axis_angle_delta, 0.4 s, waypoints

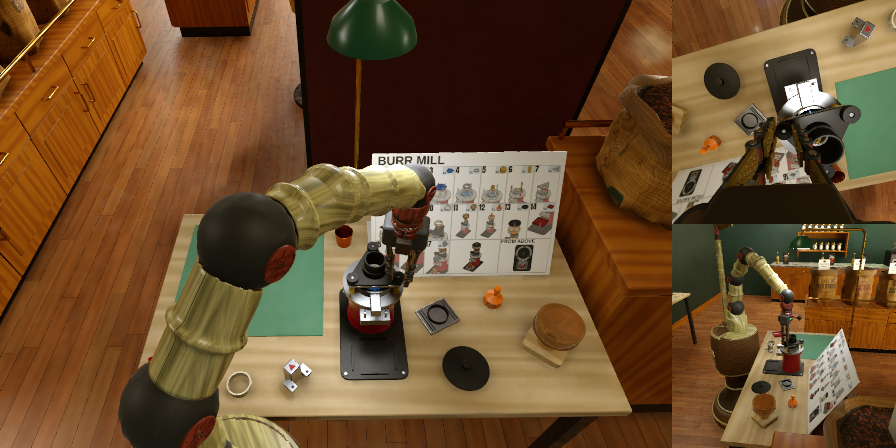R 238 -524 235, 0 0 -100, 64 77 0, 25. Base. Camera -230 -119 1084, 59 -31 -75, -47 -88 -1

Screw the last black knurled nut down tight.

position: 0.0 -0.2 0.0; rotation: -0.03 -0.01 -1.00 13.7; gripper: 4.0
